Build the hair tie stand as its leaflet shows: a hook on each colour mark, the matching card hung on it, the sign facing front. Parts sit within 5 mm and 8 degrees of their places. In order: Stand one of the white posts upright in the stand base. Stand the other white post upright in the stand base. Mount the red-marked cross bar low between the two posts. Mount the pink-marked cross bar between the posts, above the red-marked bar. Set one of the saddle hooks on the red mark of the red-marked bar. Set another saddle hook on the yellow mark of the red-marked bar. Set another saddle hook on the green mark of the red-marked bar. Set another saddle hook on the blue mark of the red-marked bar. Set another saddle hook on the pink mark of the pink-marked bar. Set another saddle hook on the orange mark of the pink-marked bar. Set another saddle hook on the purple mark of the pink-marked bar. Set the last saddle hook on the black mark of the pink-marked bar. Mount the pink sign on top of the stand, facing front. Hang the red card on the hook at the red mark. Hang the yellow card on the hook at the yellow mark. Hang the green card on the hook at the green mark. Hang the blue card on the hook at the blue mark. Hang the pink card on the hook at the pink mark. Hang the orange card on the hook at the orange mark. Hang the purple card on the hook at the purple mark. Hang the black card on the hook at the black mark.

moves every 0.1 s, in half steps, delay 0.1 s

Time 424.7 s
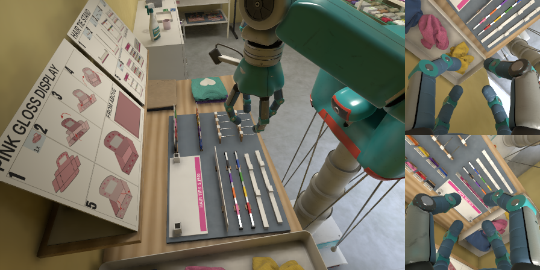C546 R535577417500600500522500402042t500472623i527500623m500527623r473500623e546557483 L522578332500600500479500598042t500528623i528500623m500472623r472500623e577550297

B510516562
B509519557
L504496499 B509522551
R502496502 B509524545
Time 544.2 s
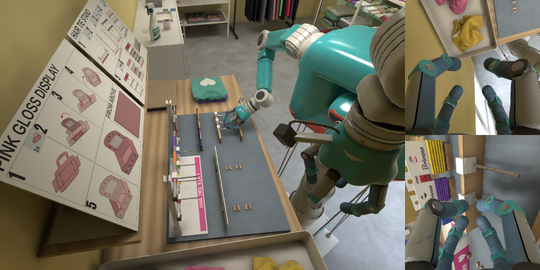C546 R522697455425565491553553434018t500484622i516500623m500516623r484500623e573625521 L543578294500600500444500583042t500528623i528500623m500472623r472500623e610550282

R485530495502502498500t500503499i494500498m500494498r505500498
R481534496t500499500i499500500m500500501r499500500
R483528497500500498500t500502499i496500498m500496498r504500498
R490514500t500499501i503500501m500502501r498500501
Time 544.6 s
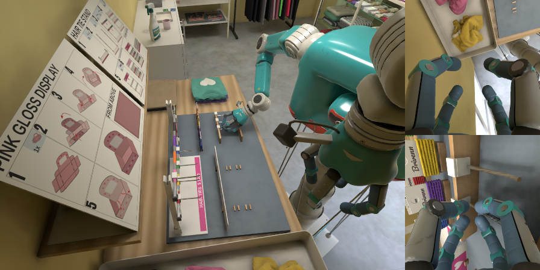C546 R519703455425566492553553434015t500485622i513500622m500514622r486500622e572629519 L543578294500600500444500583042t500528623i528500623m500472623r472500623e610550282

hold
Ri503500501
Rr499500501
hold
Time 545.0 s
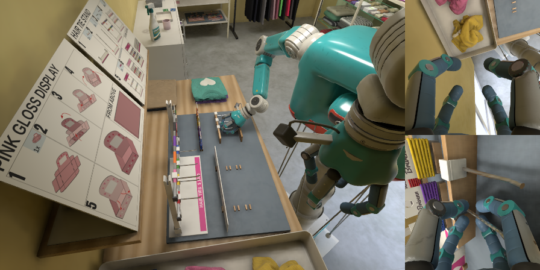C546 R518705455426566492554552433018t500484623i516500623m500515623r484500623e571630518 L543578294500600500444500583042t500528623i528500623m500472623r472500623e610550282

Rt500504500i496500500m500496500r503500500
Rt500505500m500495500r505500500
Rt500505500i495500500m500495500r505500500
Rt500505500i495500500m500494500r505500500
Rt500505500i495500500m500494500r505500500
Rt500505500i495500500m500494500r505500500
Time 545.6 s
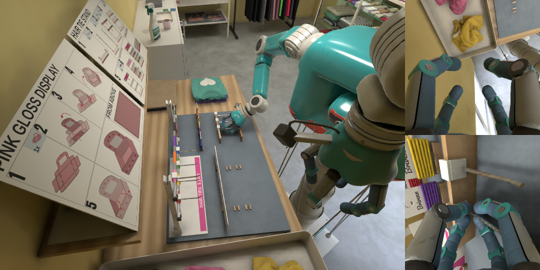C546 R518705455426566492554552433007t500490623i511500623m500510624r489500623e571630518 L543578294500600500444500583042t500528623i528500623m500472623r472500623e610550282

Rt500501500i494500500m500498499r506500500
Rt500501499i498500499m500497498r505500499
Rt500505497i493500496m500491495r507500496
Rt500508496i490500494m500488494r509500494
